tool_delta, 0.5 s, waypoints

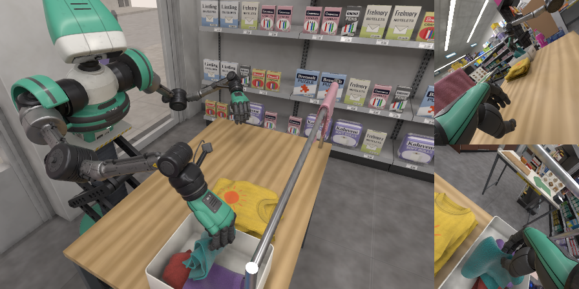R -11 516 400, -11 99 6, 88 12 -46, 6, tips 13 38 123, 21 58 125, 4 60 126, -12 54 122, -28 56 109. L 83 549 1033, 5 91 -41, -12 42 90, 33, tips 15 -23 125, 21 -71 125, 4 -71 125, -13 -72 122, -28 -73 110. Base. Camera 666, -1 55 84, 100 2 0

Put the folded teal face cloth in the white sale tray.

R500536518489500501494t503508498i500496499m500496498r500500500l500500500 L500500500500500500501t500500500i500499500m500500500r500500500l500500500 B500500500
